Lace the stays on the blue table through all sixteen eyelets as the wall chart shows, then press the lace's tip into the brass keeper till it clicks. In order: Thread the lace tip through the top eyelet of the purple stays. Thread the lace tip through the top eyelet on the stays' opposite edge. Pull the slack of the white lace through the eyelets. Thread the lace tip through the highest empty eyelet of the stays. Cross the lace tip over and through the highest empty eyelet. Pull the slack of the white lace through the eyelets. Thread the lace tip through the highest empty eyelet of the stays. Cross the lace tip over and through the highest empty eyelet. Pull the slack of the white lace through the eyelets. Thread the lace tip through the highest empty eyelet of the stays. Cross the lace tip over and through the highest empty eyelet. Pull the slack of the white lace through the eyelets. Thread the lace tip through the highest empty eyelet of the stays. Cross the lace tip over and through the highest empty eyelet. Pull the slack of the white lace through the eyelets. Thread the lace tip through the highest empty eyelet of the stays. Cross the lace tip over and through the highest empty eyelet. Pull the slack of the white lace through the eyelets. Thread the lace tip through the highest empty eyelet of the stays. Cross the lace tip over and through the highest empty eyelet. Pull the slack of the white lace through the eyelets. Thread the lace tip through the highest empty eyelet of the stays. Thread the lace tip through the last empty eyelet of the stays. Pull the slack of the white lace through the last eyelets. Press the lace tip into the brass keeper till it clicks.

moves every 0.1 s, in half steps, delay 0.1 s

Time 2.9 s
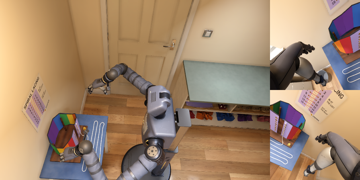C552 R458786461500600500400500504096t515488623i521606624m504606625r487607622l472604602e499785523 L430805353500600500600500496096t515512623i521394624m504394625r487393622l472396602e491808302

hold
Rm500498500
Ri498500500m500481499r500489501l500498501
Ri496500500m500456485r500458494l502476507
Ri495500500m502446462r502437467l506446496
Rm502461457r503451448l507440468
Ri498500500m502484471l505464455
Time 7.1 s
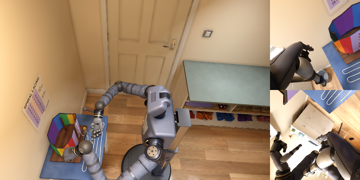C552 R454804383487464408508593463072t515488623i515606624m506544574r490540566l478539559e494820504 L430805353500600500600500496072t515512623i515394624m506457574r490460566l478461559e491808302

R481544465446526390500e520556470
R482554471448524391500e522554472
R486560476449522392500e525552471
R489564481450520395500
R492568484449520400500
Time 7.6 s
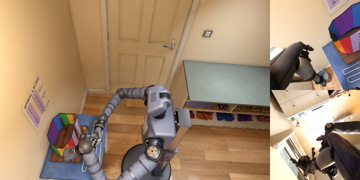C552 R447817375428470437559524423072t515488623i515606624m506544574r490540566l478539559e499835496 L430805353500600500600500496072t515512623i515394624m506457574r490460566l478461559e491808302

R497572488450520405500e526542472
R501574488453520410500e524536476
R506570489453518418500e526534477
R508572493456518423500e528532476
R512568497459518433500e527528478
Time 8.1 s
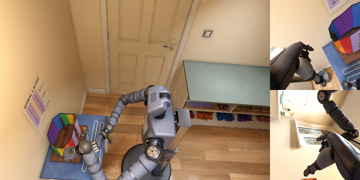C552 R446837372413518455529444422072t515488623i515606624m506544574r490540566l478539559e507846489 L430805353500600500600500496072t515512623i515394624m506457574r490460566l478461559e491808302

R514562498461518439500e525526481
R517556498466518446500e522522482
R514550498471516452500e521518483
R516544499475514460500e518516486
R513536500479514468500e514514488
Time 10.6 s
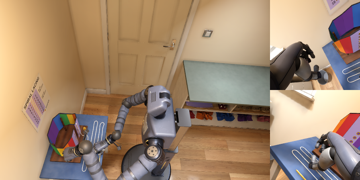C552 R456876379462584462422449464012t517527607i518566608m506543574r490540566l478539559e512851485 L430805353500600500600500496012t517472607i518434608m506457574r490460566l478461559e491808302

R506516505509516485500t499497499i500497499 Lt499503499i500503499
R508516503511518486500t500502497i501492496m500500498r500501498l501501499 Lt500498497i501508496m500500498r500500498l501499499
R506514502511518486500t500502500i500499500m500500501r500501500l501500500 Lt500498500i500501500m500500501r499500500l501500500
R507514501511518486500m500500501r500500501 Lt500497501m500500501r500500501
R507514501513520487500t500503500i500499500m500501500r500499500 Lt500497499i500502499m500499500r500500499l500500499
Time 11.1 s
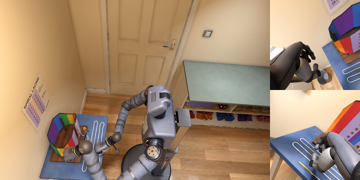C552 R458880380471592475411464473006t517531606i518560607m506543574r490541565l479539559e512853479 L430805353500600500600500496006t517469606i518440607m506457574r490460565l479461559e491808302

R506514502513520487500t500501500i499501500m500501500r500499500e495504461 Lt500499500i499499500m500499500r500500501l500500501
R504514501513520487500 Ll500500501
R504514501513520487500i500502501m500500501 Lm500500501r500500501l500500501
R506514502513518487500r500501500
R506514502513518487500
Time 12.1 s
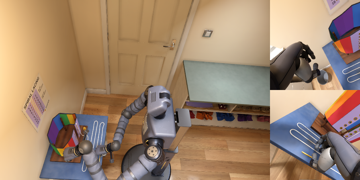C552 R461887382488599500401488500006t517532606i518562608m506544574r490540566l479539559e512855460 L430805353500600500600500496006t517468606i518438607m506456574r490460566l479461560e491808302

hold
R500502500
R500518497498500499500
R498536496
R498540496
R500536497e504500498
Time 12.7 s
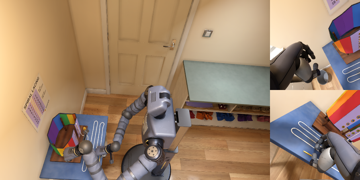C552 R461891382488599500401488500006t517532606i518562608m506544574r490540566l479539559e513855460 L430805353500600500600500496006t517468606i518438607m506456574r490460566l479461560e491808302

R501528498e503500500
R500522500e503502500
hold
hold
R502500501
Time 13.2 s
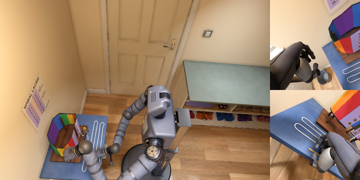C552 R461898381488599500401488500006t517532606i518562608m506544574r490540566l479539559e514856459 L430805353500600500600500496006t517468606i518438607m506456574r490460566l479461560e491808302

hold
hold
R500500500
hold
R500502500
R500504500
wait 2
Rt501499501
Rt500504501i500495500
hold
Ri500495500
Ri501495500
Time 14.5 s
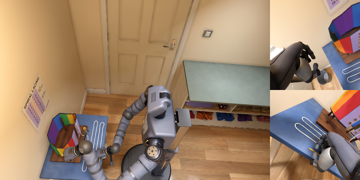C552 R461898381488599500401488500001t517535606i518559608m506544574r490540566l479539559e515856459 L430805353500600500600500496006t517468606i518438607m506456574r490460566l479461560e491808302

Rt501501500i501495499
Rt501501500i501495499
Rt500502501
R500504500t500498500i499500500
Rt500500499i500498498m500500499r500500499l500501499
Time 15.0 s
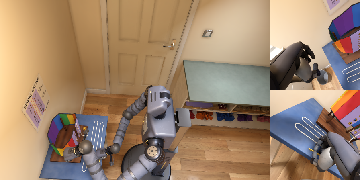C552 R461898381488599500401488500000t518537606i519553608m506544574r490540566l479539559e515856459 L430805353500600500600500496006t517468606i518438607m506456574r490460566l479461560e491808302

R499506502t501501499i501497498m500500497r500500497l500500498
Rt501502500l500500497
Rm500500497r500500497
R500506500t500502500m500500497r500500497l501500498
Ri500497499m500500497l501501498
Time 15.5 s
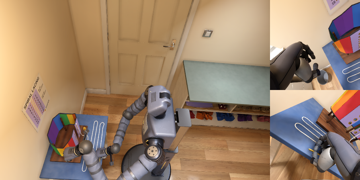C552 R461899381488599500401488500000t518537605i520552607m506544571r491540563l479539556e515856459 L430805353500600500600500496006t517468606i518438607m506456574r490460566l479461560e491808302

Rm500500497r499500497l500501498
hold
Rm500500497r500501498l500501499
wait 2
R499504502 L500498500
R499494502e500490500 L500488500e500488500
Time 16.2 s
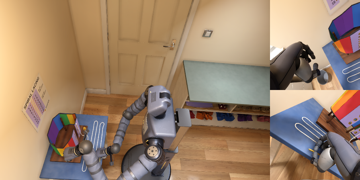C552 R461899381488599499401488500000t517537605i519552607m506544565r490541559l479541553e515856459 L430805353500600500600500496006t517468606i518438607m506456574r490460566l479461560e491808302

R499482502e500476500 L500476500e500476500
R500466500e501464498 L500464500e500464500
R503454500t501503499i501496498r499501499l500500499e500458500 L502456501e499458502
R503444500e498456499 L502446501e496450502
R500450500e498456499 L500450500e497454500
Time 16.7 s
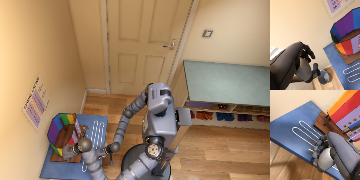C552 R461891381488599500401488500000t518537606i520552608m506544565r490542558l478541553e515849459 L430796353500600500600500496006t517468606i518438607m506456574r490460566l479461560e491801302

R499456502e500458500 L500458500e500458500
R500460500e500458500 L500460500e500460500
R500458500e500458500 L500458500e500458500
R500458500e500458500 L500456500e500458500
R500460500e500458500 L500460500e501460498
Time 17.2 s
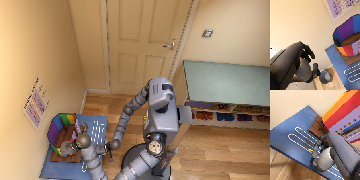C552 R461879381488599500401488500000t518537606i520551608m506544565r490542558l478541553e515838460 L430784353500600500600500496006t517468606i518438607m506456574r490460566l479461560e490789303

R500460500e500458500 L500460500e501460498
R500458500e500458500 L500460500e500458500
R500456500e500458500 L500456500e500458500
R502458501e500458500 L502458501e500458500
R502460501e500458500 L502460501e500458500
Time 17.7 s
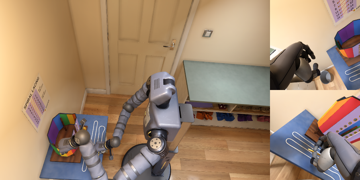C552 R461867381488599500401488500000t518537606i520551608m506544565r490542558l478541553e514827459 L430773353500600500600500496006t517468606i518438607m506456574r490460566l479461560e490777303

R500460500e501458498 L500460500e500460500
R500458500e501458498 L500458500e500458500
R500462500e501458498 L500462500e501460498
R500472500e503462500 L500472500e505466496
R502486501e500476500 L500486500
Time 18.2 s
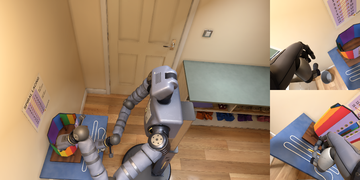C552 R461857381488599500401488500000t518537606i520551608m506544565r490542558l478541553e515816459 L430762353500600500600500496006t517468606i518438607m506456574r490460566l479461560e491766303

Re500492500
hold
hold
hold
hold
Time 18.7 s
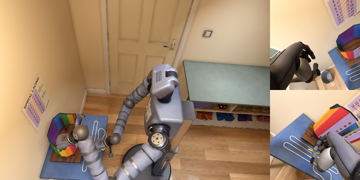C552 R461856381488599500401488500000t518537606i520551608m506544565r490542558l478541553e515813459 L430761353500600500600500496006t517468606i518438607m506456574r490460566l479461560e491764302

R500498500
R508496519488500499500t501504498 L514516501511502499500e520510480
R524494554471502495500t501505498i500496497m500501499 L536552503531506496500e560532448
R539492581456502494500r500501499l500501499 L555578504545508494500e594558434
R545490588449500494500 L562582508551508494500e609564438
R544488587451500492500 L562582508551506494500
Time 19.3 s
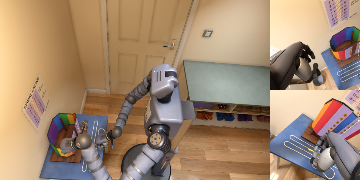C552 R465855390491598482400491503000t518537606i519552608m506545564r490542558l478541552e521815475 L436771354503598519600499493006t517468606i518438608m506456574r490460566l479461560e502770294

R537488587452502490500 L558582507551506494500
R523482578457506487500 L550574511549504490500
R506472571462510481500e527458592 L539560515545502484500
R487460563468514473500 L528546522541500476500
R470450558474516465500 L516532528537498468500
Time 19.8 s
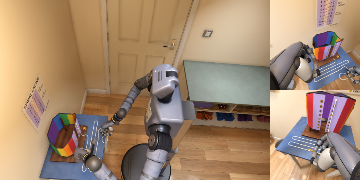C552 R474850410498583444400504508000t518537606i519552608m506545564r490543557l478542552e536809507 L451790359512580559599495487006t517468606i518438608m506456574r490460566l479461560e529783284

R461444553475518460500 L510520533534496463500
R457442553478518460500 L509516537533496460500
R459440549478518460500 L509514537533496460500
R463440547479520458500 L512514537532496462500
R470440535482522461500 L512514537531496460500
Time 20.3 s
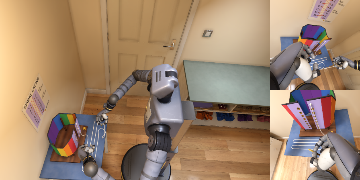C552 R465834424513566426410540520000t518537606i519552608m506545564r490543557l478542552e530797520 L455794368531549581593467484006t517468606i518438608m506456574r490460566l479461560e530791289

R479442517485524463500e474474508 L512514537531496460500
R492446494490530467500 L512514537532494462500
R504446472498536470500 L515514537532494462500
R514448453501538473500 L517514536531492460500
R519446443504540472500 L521514534528488461500
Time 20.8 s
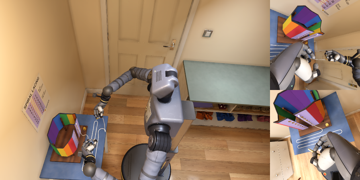C552 R461819426510552415435568534000t518537606i519552608m506545564r490543557l478542552e522792520 L459797379538511592577442475006t517468606i518438608m506456574r490460566l479461560e531799297

R521448440504540472500 L524514534525482461500
R519448439504540472500 L527512534521480460500
R519448439504540472500 L528510532519480459500
R519446439505542474500 L528510532519478459500
R516458454503532480500 L530512533522478459500
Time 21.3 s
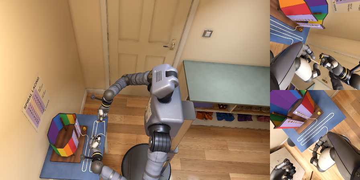C552 R465805410492554416470579554000t518537606i519552608m506545564r490543557l478542552e506796501 L465799388521478595556423470006t517468606i518438608m506456574r490460566l479461560e541805300

R508480476501516488500t500504498m500500499e474492465 L531510535522478459500
Re489494494 L531510535519478459500e551516516
L532508537519478459500
L531508539519478459500
L530508536519478459500
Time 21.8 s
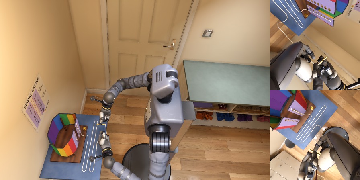C552 R467800404485557419487580558000t518537606i519552608m506545563r490543557l478542552e500795491 L471801397489459590531412463006t517468606i518438608m506456574r490460566l479461560e554810304

L524506524517484468500
L513502510509492485500
hold
R499500502 L499500502
hold
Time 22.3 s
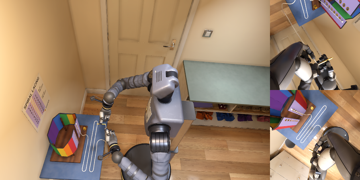C552 R467800404485556419487580558000t518537606i519552608m506545563r490543557l478542552e500794491 L475802402469453583517412456006t517468606i518438608m506456574r490460566l479461560e561811307

hold
hold
B502500500
B511500500
B524500500
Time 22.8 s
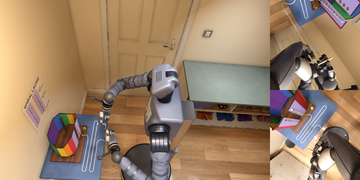C552 R466800404485556419486580558000t518537606i519552608m506545563r490543557l478542552e499794491 L475802402469453583517412456006t517468606i518438608m506456574r490460566l479461560e561811307

B538500500
L487506500500500497500 B549500500
L487504500 B558500500
B562500500
B562500500
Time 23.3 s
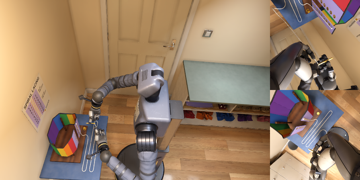C552 R445800405485556419486580558000t518537606i519552608m506545563r490543557l478542552e478794492 L454802403469454583516411457006t517468606i518438608m506456574r490460566l479461560e540811308

B558500500
B551500500
B541500500
B528500500
B513500500
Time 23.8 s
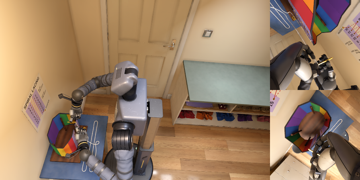C552 R416800406485557419487580558000t518537606i519552608m506545563r490543557l478542552e450794493 L424802404469454583516411457006t517468606i518438608m506456574r490460566l479461560e511811309

hold
R513494500500500503500 L513496500
hold
hold
hold
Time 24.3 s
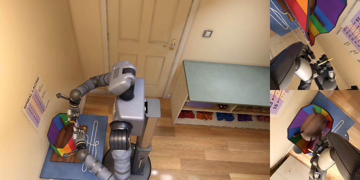C552 R414799406485556419486580558000t518537606i519552608m506545563r490543557l478542552e446794493 L423802404469454583516411457006t517468606i518438608m506456574r490460566l479461560e508811309

hold
hold
hold
hold
Le507506511
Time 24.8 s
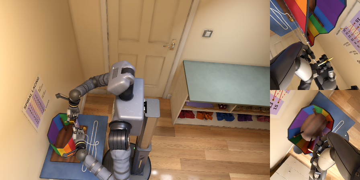C552 R413799406485556419486580558000t518537606i519552608m506545563r490543557l478542552e446794493 L422802404469454583516411457006t517468606i518438608m506456574r490460566l479461560e508811309

Le516516528
Le522520540
Le515516532
hold
hold
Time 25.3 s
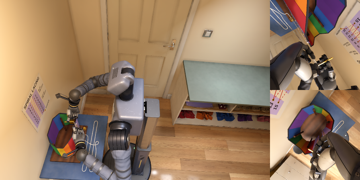C552 R413800406485557419486580558000t518537606i519552608m506545563r490543557l478542552e446794493 L422802404469454583516411457006t517468606i518438608m506456574r490460566l479461560e511814315

hold
hold
hold
hold
hold
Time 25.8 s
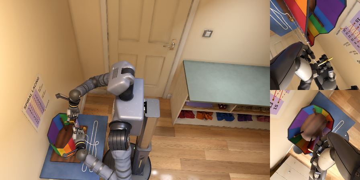C552 R413800406485557419486580558000t518537606i519552608m506545563r490543557l478542552e446794493 L422802404469454583516411457006t517468606i518438608m506456574r490460566l479461560e511815316

hold
hold
hold
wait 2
L501494511502488491500
L502488524502476484500
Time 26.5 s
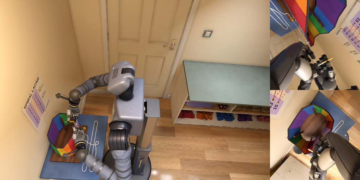C552 R413800406485557419486580558000t518537606i519552608m506545563r490543557l478542552e446794493 L422802404468454583516411457006t517468606i518438608m506456574r490460566l479461560e511815316

L501484528503472482500
L498484526501478486500
L494488521500488490500
L491490515501494496500
L494494508
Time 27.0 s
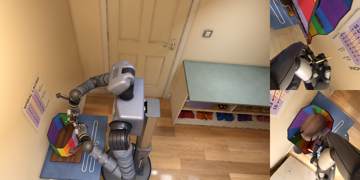C552 R414799407485556419486580558000t518537606i519552608m506545563r490543557l478542552e446794493 L421798410448458575513410458006t517468606i518438608m506456574r490460566l479461560e517819328

hold
hold
Lt500496500i500504500
L500500500t500495500
Li500505500
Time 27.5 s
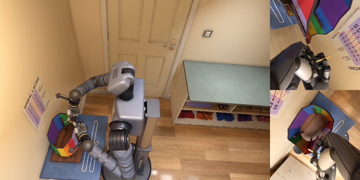C552 R414800406485556419486580558000t518537606i519552608m506545563r490543557l478542552e446794493 L420798411448458574513410458003t517466606i518440608m506456574r490460566l479461560e516820330

Li500505500
Lt500504500i500505500
Lt500504500i500505500
Li500505499
Li501505499
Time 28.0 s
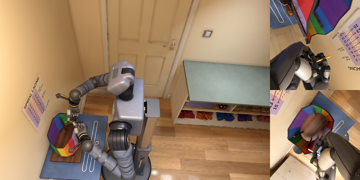C552 R413800406485556419486580558000t518537606i519552608m506545563r490543557l478542552e446794493 L420798411448458574513410458000t517467606i519447608m506456574r490460566l479461560e516820330

Li501505499
Lt500497499i500502499m500500499r500500499l500500499
Lt500495498i500502498m500500497r500500497l501500498
Li501503498l501500497
Lm500500497r500500497
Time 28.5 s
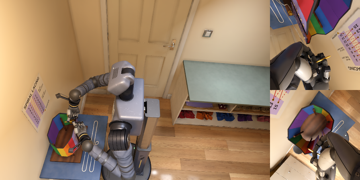C552 R413800406485557419486580558000t518537606i519552608m506545563r490543557l478542552e446794493 L420798411448458574513410458000t517465606i519449608m506456572r490460564l479461558e516820330

Lt501497499m500500497r500500497l500500497
Lm500500497r500500497
Lm500500497l500499498
Rt499504499 Lt500496499m500500497r500499498
Rt499502499i500498499 Li500504497l500499499
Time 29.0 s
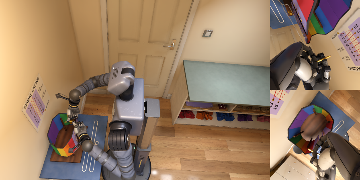C552 R413800406485557419486580558000t518537606i519552608m506545563r490543557l478542552e446794493 L420798411448458574513410458000t518465606i520449608m506456568r490460560l479460554e516820330

Rt500499500i500501500 Ll500499499
Rt500498500i500502500 Lr500499499l500499499
Rt501497500i500503500
Rt500496500i499504500
Rt500493501i499508500m500499503r500500502l500499501
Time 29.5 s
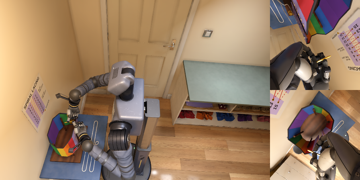C552 R413800406485557419486580558000t518535606i519554608m506545563r490543557l478542552e446794493 L420798411448458574513410458000t518464606i519450608m506456566r490459559l478459553e516820330

Rt500495501i499507500m500499507r500501503l501498505
Rt500499500r500498506l500499504
Rt500502499m500500506r500499504l500500502
Rm500500502l500500502
R499494507502498501500m500500502r500500502
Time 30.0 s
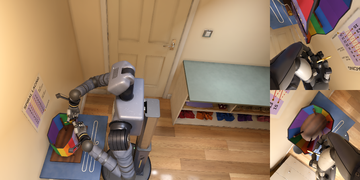C552 R413800406485557419486580558007t518531606i518562608m506544571r490542563l478540556e446794493 L420798411448458574513410458000t517464606i519450608m506456566r490459559l478459553e516820330

R497484520500494503500m500500502 L503500500500502500500
R494482524501484508500l501500502 L510504497497506500500
R497488518502472514500m500500502r500499501 L519508492493510502500
R497494508502464517500 L532516485489516504500
R496498502502458520500r500499501l500499501 L546526480485524506500
